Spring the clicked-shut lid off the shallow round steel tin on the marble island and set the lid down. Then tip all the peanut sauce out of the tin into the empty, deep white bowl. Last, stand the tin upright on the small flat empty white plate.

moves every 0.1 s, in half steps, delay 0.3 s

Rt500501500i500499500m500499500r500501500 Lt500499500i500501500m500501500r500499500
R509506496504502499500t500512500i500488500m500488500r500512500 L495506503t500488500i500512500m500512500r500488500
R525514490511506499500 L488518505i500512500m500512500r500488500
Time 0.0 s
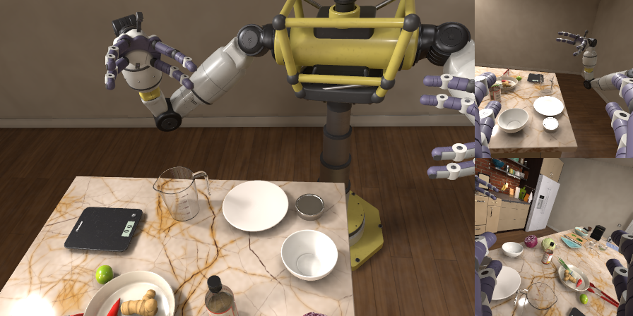C541 R420626492540507409415466460202t529383735i529616735m471616735r471384735e388734599 L593637418404507526525489596202t529617735i529383734m471383734r471617734e709725459

R546522480516508500500t500510499i500489499m500489499r500511499 L482528508499500498500t500490500i500511500m500511500r500489500
R562530472523512499500t500506499i500490499m500490499r500510499 L479532509497500497500t500494500i500511500m500511500r500489500
R576536467529514499500t500505500i500489500m500489500r500511500e454418520 L475538510497500497500t500495500i500511500m500511500r500489500
R580540466531516499500t500506500i500488500m500488500r500512500e452398511 L470546513497500497500t500494500i500511500m500511500r500489500
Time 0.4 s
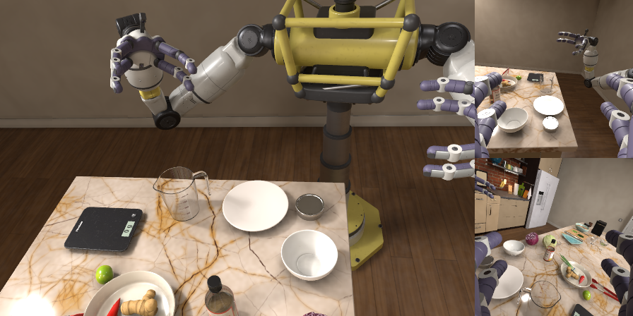C541 R424629490538512408414469460185t529395735i529605735m471605735r471395735e387733600 L592640419404507526525489596185t529606735i529395735m471395735r471605735e709726459

R569536470527512498500t500508500i500487500m500487500r500512500 L470544513t500493500i500511500m500511500r500489500
R552528480521508499500t500508500i500488500m500488500r500512500 L477534509499498498500t500492500i500511500m500511500r500489500
R541522485516504500500t500508500i500488500m500488500r500512500e476430496 L481530510t500492500i500511500m500511500r500489500
R539518485515504499500t500508500i500488500m500488500r500512500e479424503 L484526508499500498500t500492500i500511500m500511500r500489500
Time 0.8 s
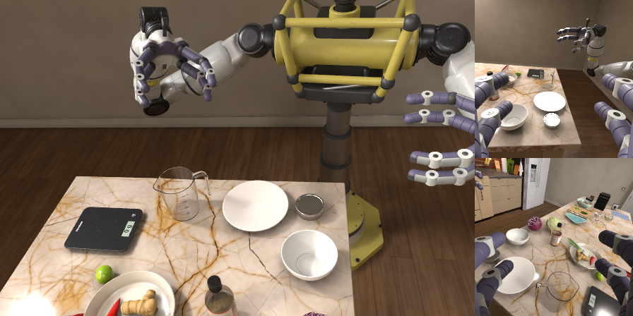C541 R440638482527532409409478466163t529402734i529591735m471591735r471409735e378715604 L586649422404510526525491596165t529598735i529408735m471408735r471592735e708731461

R539520483515504498500t500509500i500488500m500488500r500512500e483434494 L484526506499500498500t500491500i500511500m500511500r500489500
R537518482515504498500t500510500i500488500m500488500r500512500 L484526508499500498500t500491500i500512500m500512500r500488500
R539520483515504498500t500510500i500488500m500488500r500512500 L482528508499500498500t500491500i500512500m500512500r500488500
R540522481515506498500t500510500i500488500m500488500r500512500 L482526508499498498500t500491500i500505500m500505500r500495500
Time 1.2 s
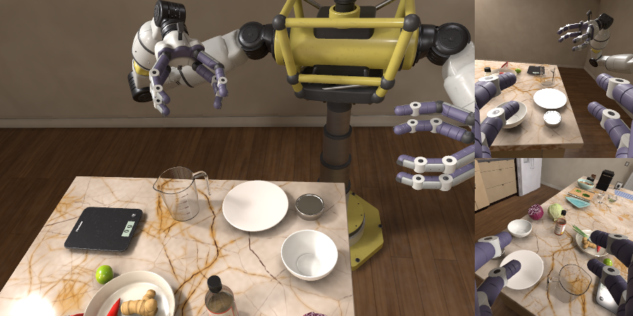C541 R448643479521542412407482469141t529412734i529578734m471578734r471422734e372697604 L582655424404511525524491597144t529589735i529420735m471420735r471581735e708735464

R545522478517506498500t500510500i500488500m500488500r500512500 L482530508499498498500t500490500i500505500m500505500r500495500
R551524476521508499500t500510500i500495500m500495500r500505500 L479534509497500497500t500490500i500503500m500503500r500497500
R557530471523510499500t500512500i500495500m500495500r500505500 L475538510497500497500t500490500
R568534467527512498500t500512500i500496500m500496500r500504500 L470544513497498495500t500495499i500512499m500512499r500488499
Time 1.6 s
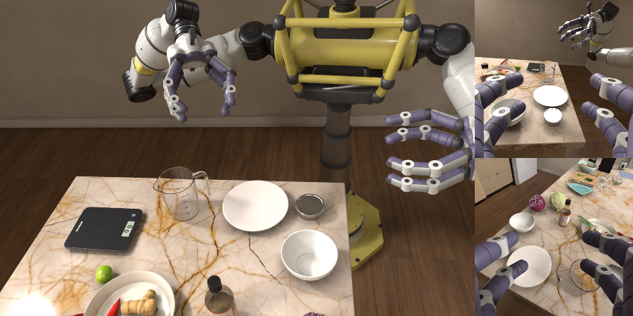C541 R457649474517553417404488473110t529426734i529562734m471562734r471438734e372688591 L577661426404513525524492597117t529576735i529432735m471432735r471567735e707738466

R577538465531514499500t500512500 L465552516497498495500t500499500i500501500m500501500r500499500
R579540462531514499500t500506500i500488499m500488499r500512499 L466556514497498497500t500499500
R584544461532514497500t500501500i500499500m500499500r500501500e567442387 L465556516497500497500
R579542462532514497500t500501500e548414421 L465554516497498495500
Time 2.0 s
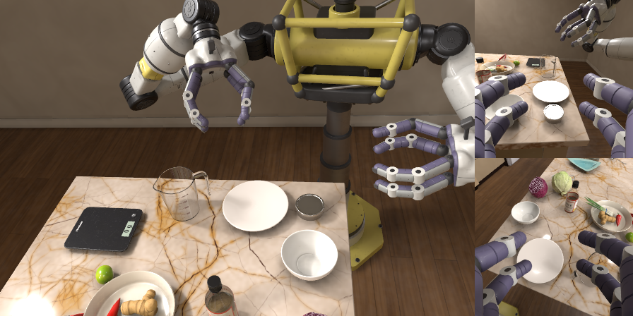C541 R468655469512565425403494479092t529439734i529556734m471556734r471444734e379681565 L571669428404516524524494597103t529565735i529437735m471437735r471563735e706741468

R577540461532514497500e543400443 L465552518497498495500
R579540462532514497500e545398449 L463556518497498495500
R578542459530514495500e548406456 L464556514497498495500
R580542460531514493500e555402460 L463556518497500495500
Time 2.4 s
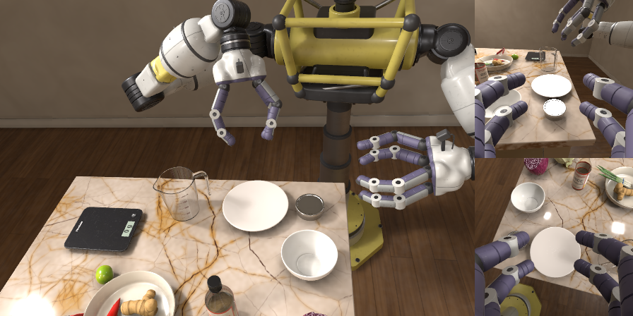C541 R488667460503584445400499492082t529445734i529552734m471552734r471447734e392667540 L562683432405520523523496597103t529565735i529436735m471436735r471564735e704747472

R577542461529514493500e561412461 L465554516497498497500
R578542459527514492500e568432457 L466552514495498497500
R578544459527512492500e575450453 L470548513497498495500
R574542460526512494500e579478447 L472542514497498495500
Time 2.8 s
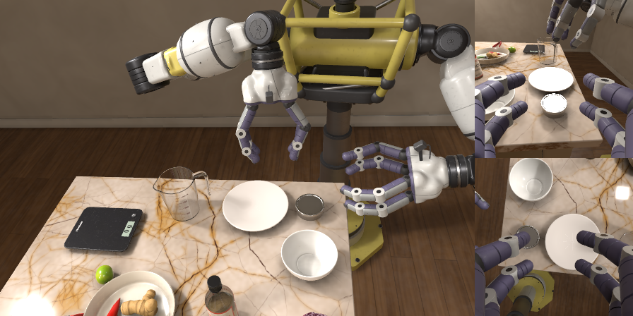C541 R505677452498595468400500505082t529446734i529553734m471553734r471446734e406644528 L554695435405523523523497597103t529564735i529436735m471436735r471564735e702752475

R571540462524512494500e578508443 L477536511
R557534471518510494500e560518455 L482528508499500498500
R540524479512508495500e541502475 L484524506499500498500
R521512489503504497500e516492494 L490514506
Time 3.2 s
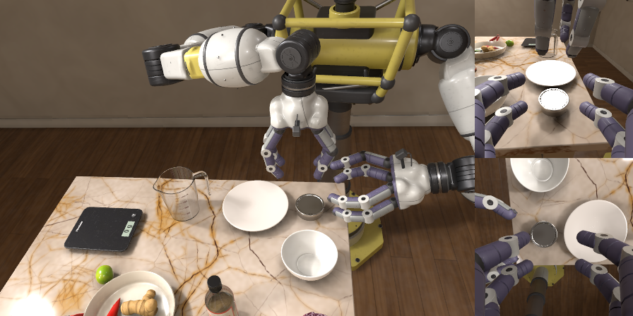C541 R520686445498599489401499515082t529446734i529553734m471553734r471446734e425631515 L548705438406526521522499598103t529564735i529436735m471436735r471564735e700756478

Re500494502
hold
hold
R500504498 L485514502
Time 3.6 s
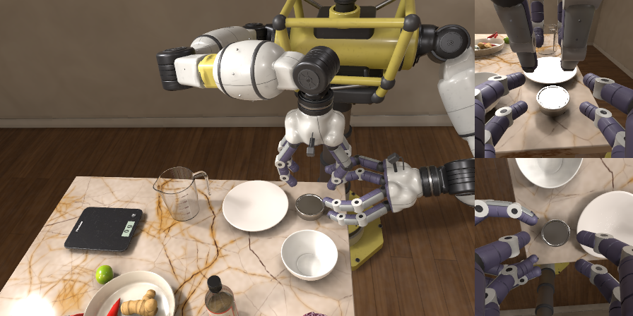C541 R529692441499600501402498522082t529446734i529553734m471553734r471446734e437632508 L544710440406527521522500598103t529564735i529436735m471436735r471564735e698758480

R500508498 L468530504
R500510500 L451542508
R500510500 L446546509
R500508500 L454536509
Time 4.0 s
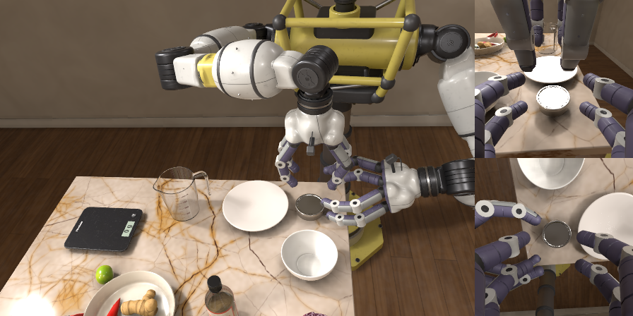C541 R529692441500600500402500521082t529446734i529553734m471553734r471446734e436632508 L542712440406527521522500598103t529564735i529436735m471436735r471564735e698758480

R500508498 L465526508t500494500i500506500m500506500r500494500
R502510499 L472516505t500488500i500512500m500512500r500488500
R502510500 L478510505t500488500i500512500m500512500r500488500e481508503
R500510500 L487506503t500488500i500512500m500512500r500488500
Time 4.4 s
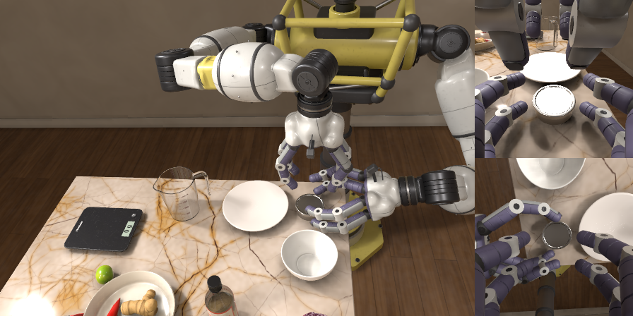C541 R529694441500600500402500522082t529446734i529553734m471553734r471446734e435633508 L533720442406527522522500597103t529564735i529436735m471436735r471564735e691762482

R500512500 L496504501t500497499i500505499m500505499r500495499
R502514499 Lt500486496i500522494m500523494r500477494
R502514499 Lt500473491i500541486m500545485r500455485
R500516500 Lt500463486i500553478m500560476r500440476
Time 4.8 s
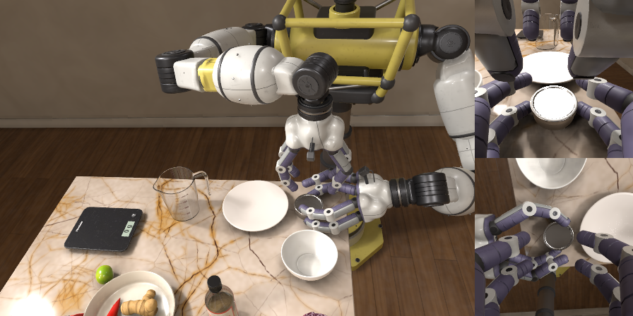C541 R529696441500600500402500522082t529446734i529553734m471553734r471446734e435634508 L528723443406527521522500598077t529551735i529448735m471447735r471553735e688764483

R500516500 Lt500476491i500534486m500557479r500443478
R500516498 Lt500522509i500467513m500506502r500493501
R500514498 Li500458517m500507502r500492501
R502516500 Lm500508501r500491501
